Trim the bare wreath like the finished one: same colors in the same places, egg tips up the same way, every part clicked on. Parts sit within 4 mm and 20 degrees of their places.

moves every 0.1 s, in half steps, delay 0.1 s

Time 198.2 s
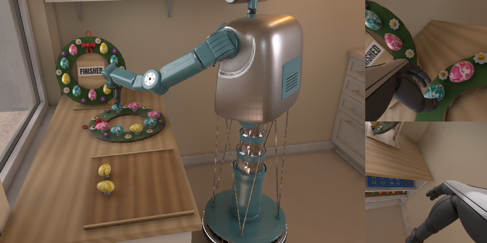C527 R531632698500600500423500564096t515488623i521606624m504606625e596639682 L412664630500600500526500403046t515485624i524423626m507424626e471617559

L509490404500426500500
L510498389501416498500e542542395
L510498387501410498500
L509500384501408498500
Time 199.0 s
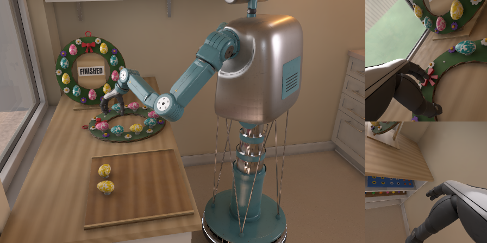C527 R531632698500600500423500564096t515488623i521606624m504606625e596639682 L416661586499600501599501488066t515494624i524413626m507413626e488630527

L509502384498408499500
L509502384498408499500
L509502384500408497500
L512504384500408497500
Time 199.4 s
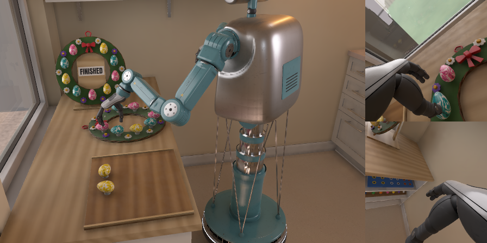C527 R531632698500600500423500564096t515488623i521606624m504606625e596639682 L418661562499600500586501550066t515494624i524413626m507413626e492633526

L511504385500410497500
L510504389498414499500
L506500397498418499500e497516549
L506500394498416499500e495526591
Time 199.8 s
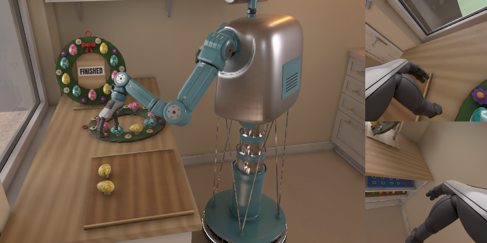C527 R531632698500600500423500564096t515488623i521606624m504606625e596639682 L420661538499600500540501592066t515494624i524413626m507413626e493635530

L511504391500412497500e481512600
L516508389501410496500e459484575
L514506388500410497500e440460552
L510506389500412497500e427440533
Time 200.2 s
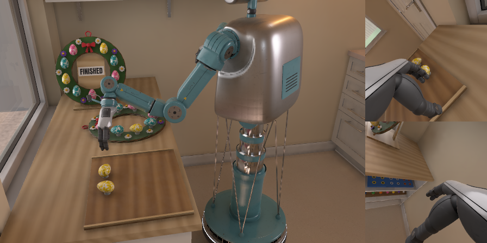C527 R531632698500600500423500564096t515488623i521606624m504606625e596639682 L423661514499600500478500598066t515494624i524413626m507413626e486633545

L509504397500414497500e417420510
L507506415501430498500e428418488
L504508438501450498500e449430474
L501514467500472500500e469456478
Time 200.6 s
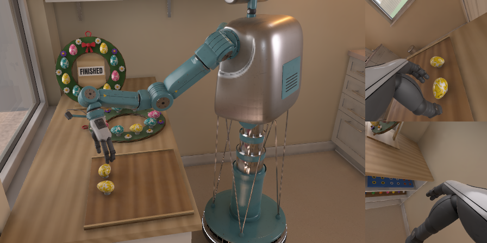C527 R531632698500600500423500564096t515488623i521606624m504606625e596639682 L425661493500600500429500571066t515494624i524413626m507413626e471618543

L498516490500488500500
L499514502
hold
L499502502500500500500
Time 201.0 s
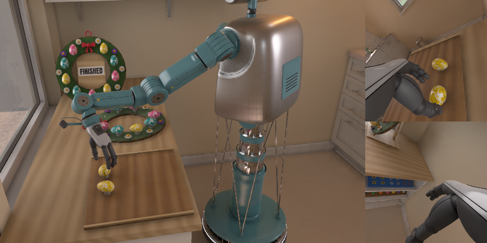C527 R531632698500600500423500564096t515488623i521606624m504606625e596639682 L425664490500600500423500564066t515494624i524413626m507413626e470615541

hold
L499500502
hold
hold
hold
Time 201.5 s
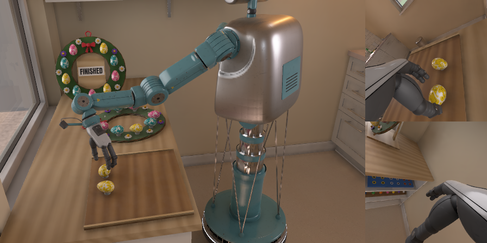C527 R531632698500600500423500564096t515488623i521606624m504606625e596639682 L425664491500600500423500564066t515494624i524413626m507413626e470615541

hold
L502510501t500495500i500502500m500504500
L502522501t500494500i500503500m500505500
L500530503m500505500
L499530502t500495500i500503500m500506500
L500524500i500503500m500506500
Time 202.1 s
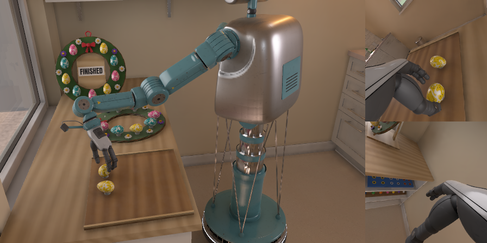C527 R531632698500600500423500564096t515488623i521606624m504606625e596639682 L425668491500600500423500564057t516489624i524415626m507418626e470616541

L501516498t500496500i500504500m500506500
L500508500t499496500m500506499
Lt499496500i500504500m500506500
Lt500496500i500505500m500506500
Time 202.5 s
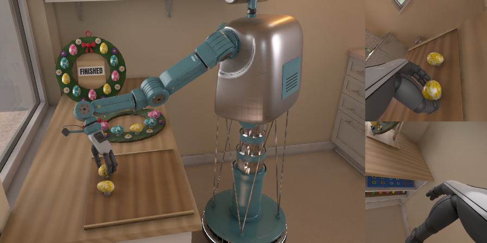C527 R531632698500600500423500564096t515488623i521606624m504606625e596639682 L425671491500600500423500564047t515484624i524419626m507425625e470616540

Lt500496500i500506500m500505500
Lt500496500i500506500m500506500
L500498500t500501500i500507500m500501500
L500484500i500507500
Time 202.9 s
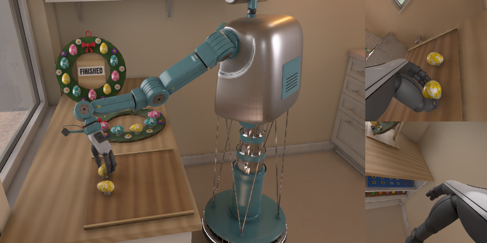C527 R531632698500600500423500564096t515488623i521606624m504606625e596639682 L425671491500600500423500564039t515482625i524426626m507430626e470616540

L502466504500504500500t500492499i500504499m500504498
L503446518500516500500t502479496i499507498m499509497
L507436536500532500500t503469492i498511496m499513495e517532568
L512442561500552500500t503470491i498514496m499514495e530540606
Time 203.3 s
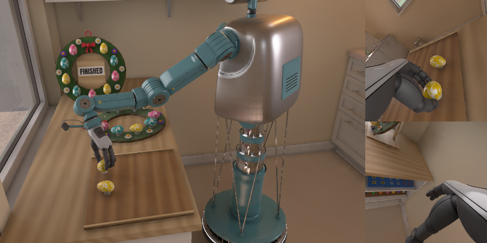C527 R531632698500600500423500564096t515488623i521606624m504606625e596639682 L425663493500600500428500570035t515480624i524428626m506432625e472620548

L518454579500568500500t503470492i498516496m500515495e548550616
L522474590498580499500t503471492
L522490593498584499500
L521500597500586497500i498515496
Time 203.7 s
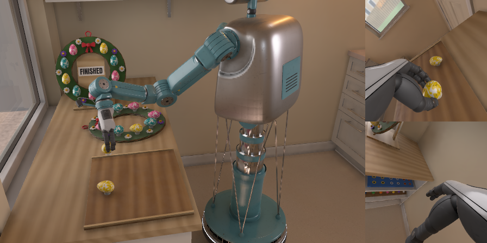C527 R531632698500600500423500564096t515488623i521606624m504606625e596639682 L429655512499600500478500597034t515480624i524428625m507432625e486631569

L521502597500586497500e594550543
L521502594500586500500e595554500
L520500593500584500500e592554466
L521500594501584498500e580548439
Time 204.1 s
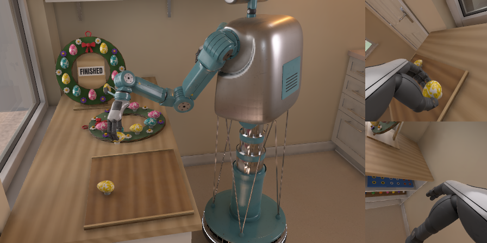C527 R531632698500600500423500564096t515488623i521606624m504606625e596639682 L433655529499600499531501595034t515480624i524428625m507432625e505642571

L521502597501586498500e568536445
L520502596501586498500e558526451
L518500595503586500500e544518440
L518500595503586500500e523512411
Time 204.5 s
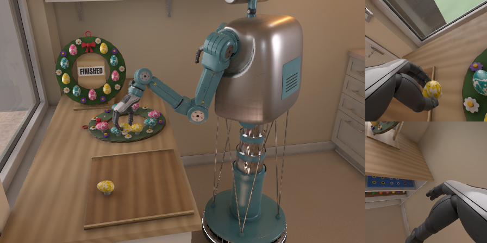C527 R531632698500600500423500564096t515488623i521606624m504606625e596639682 L437655550500600499580501560034t515480624i524428625m507432625e518648559

L520502593501586498500e504502387
L521502594501584498500e483488378
L521502594501584498500e475482407
L521502594501586498500e472484449
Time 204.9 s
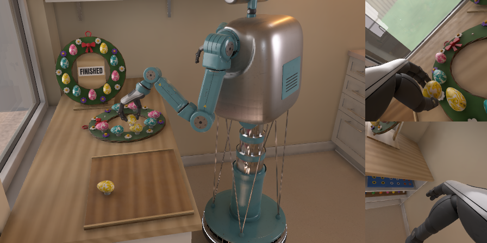C527 R531632698500600500423500564096t515488623i521606624m504606625e596639682 L442655569499600499600501503034t515480624i524428625m507432625e517647538

L518500595501586498500
L516500595501584498500
L517500594501584498500
L517500594501586498500
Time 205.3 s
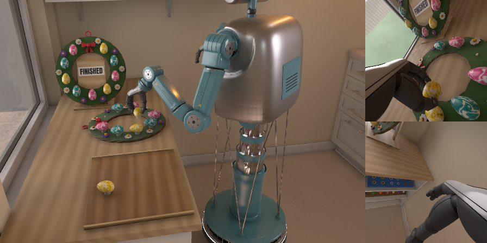C527 R531632698500600500423500564096t515488623i521606624m504606625e596639682 L447655592500600499579499438034t515480624i524428625m507432625e509645535

L517498594501586498500
L514498594501584498500
L514500594503584500500e437474546
L514500591501582498500e439472559
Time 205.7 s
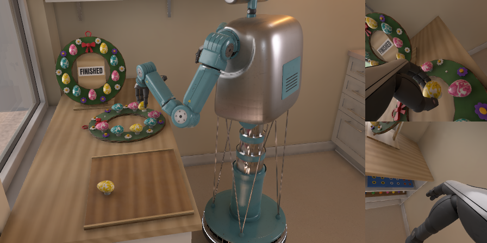C527 R531632698500600500423500564096t515488623i521606624m504606625e596639682 L450655609500600499536499407034t515480624i524428625m507432625e496640541

L515502587501576498500e444470565
L511514568500562500500e459476554
L508528548502544501500e478486539
L504534524502524501500
